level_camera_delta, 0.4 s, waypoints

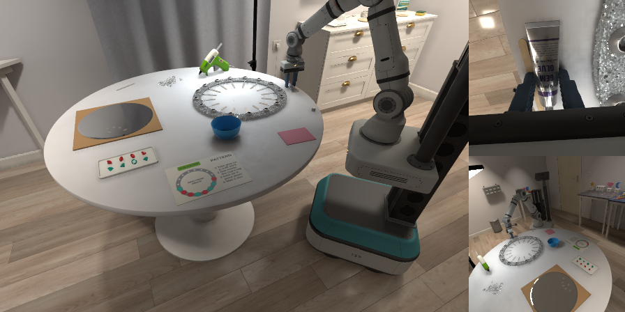R 279 542 1286, 0 100 0, -96 0 -29, 30. Base. Camera 557, -1 62 79, 100 2 0

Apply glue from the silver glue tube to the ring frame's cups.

R489464501495536514498 B500500500
